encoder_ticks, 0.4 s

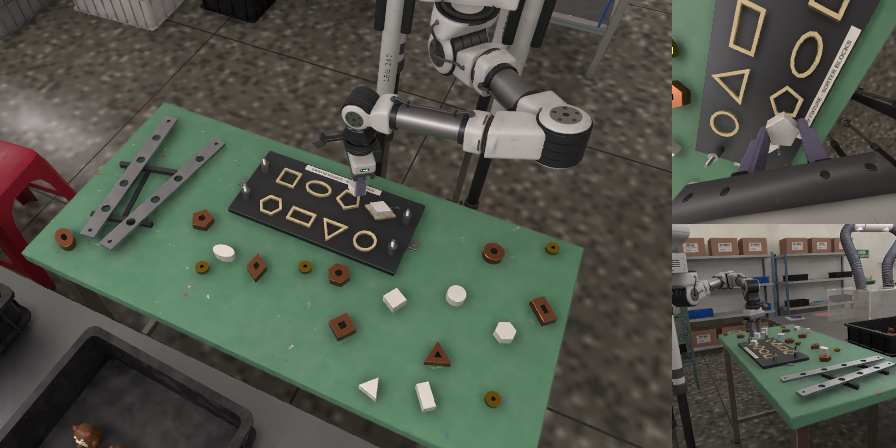R joints -36 100 90 141 -97 -83 -35, 493 -176 87, 0 1 -100, -94 -34 0, 39. Torso joints 610. Base. Camera 1272 -88 1023, -57 -10 -81, -18 98 0
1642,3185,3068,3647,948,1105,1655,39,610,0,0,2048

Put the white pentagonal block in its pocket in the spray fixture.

1695,3152,3138,3630,1017,1130,1609,29,610,0,0,2048
